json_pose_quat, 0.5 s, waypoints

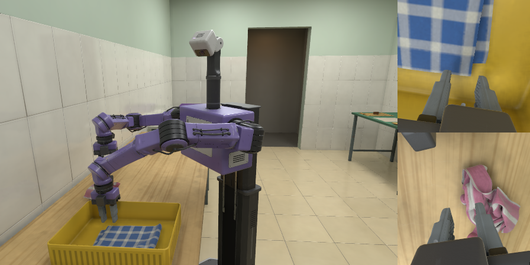R 468 -232 186, 0 1 -100, 92 -40 -1, 31. L 523 -49 48, -5 4 -100, 76 -65 -6, 35. Base. Camera 730 892 616, -54 -80 -24, -83 56 -1
{"right": {"position": [0.468, -0.232, 0.186], "rotation": [0.004, -0.835, -0.550, -0.001], "gripper": 0.031}, "left": {"position": [0.523, -0.049, 0.048], "rotation": [0.027, -0.908, -0.418, 0.014], "gripper": 0.035}, "base": [0.000, 0.000, 0.000]}

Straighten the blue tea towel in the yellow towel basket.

{"right": {"position": [0.468, -0.233, 0.186], "rotation": [0.004, -0.836, -0.549, -0.001]}, "left": {"position": [0.522, -0.053, 0.045], "rotation": [0.027, -0.901, -0.434, 0.015]}}
